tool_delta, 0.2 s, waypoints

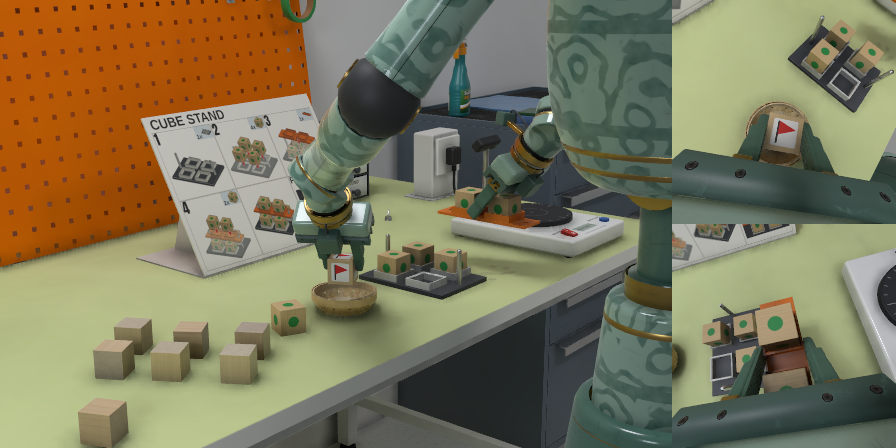R 249 410 1681, -48 76 43, 67 1 74, 49. L 4 444 1489, 14 79 60, 97 -1 -22, 39. Base. Camera 523, 0 25 97, 100 2 0

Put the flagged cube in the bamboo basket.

R500500500500500500492 L498500502499500501488 B500500500
